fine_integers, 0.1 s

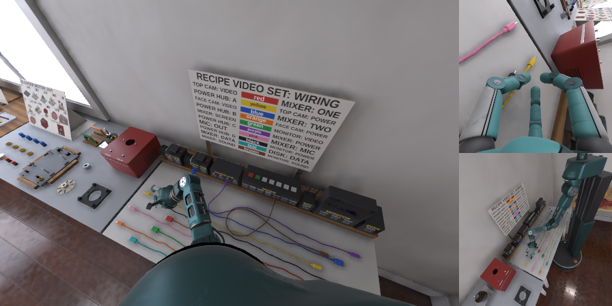R 569 189 51, 62 59 -51, 78 -45 43, 20, tips 0 -18 152, 16 9 152, -16 9 152. Base. Head -18 50. Camera 104 -23 794, 61 -20 -76, -30 -95 0
56867,18927,5076,-21075,-15752,-14843,2001,0,-1829,15245,1581,913,15235,-1591,919,15235,0,0,0,-3085,8692

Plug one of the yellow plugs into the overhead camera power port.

56651,19453,4568,-20304,-16311,-14620,2011,0,-1842,15249,1612,927,15249,-1631,911,15247,-3,0,1,-3083,8693
